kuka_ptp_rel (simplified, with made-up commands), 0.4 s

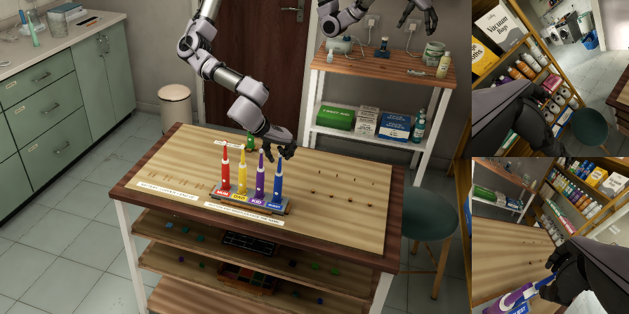R joints 5 43 80 84 -72 -76, 439 -450 215, 8 8 -99, 48 87 10, 31, tips 15 23 124, 22 69 125, 5 70 125, -11 40 66, -27 38 59. L joints 24 2 120 2 -107 1, 520 278 460, 0 0 -100, -100 0 0, 96, tips 15 12 123, 26 -105 124, 5 -106 125, -16 -106 122, -40 -102 103. Torso joints 781. Base. Camera 1024 -1324 953, -54 61 -58, 75 66 0

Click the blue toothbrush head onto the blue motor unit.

R: PTP_REL {A1 0.53, A2 -0.97, A3 -1.82, A4 -0.55, A5 0.03, A6 -1.51}
R: GRIP(29.6)
R: SET_thumb({thumb_x -0.1, thumb_y 1.0, thumb_z 0.0})
R: SET_index({index_x 0.2, index_y -1.0, index_z 0.1})
R: SET_middle({middle_x 0.0, middle_y -2.5, middle_z 0.0})
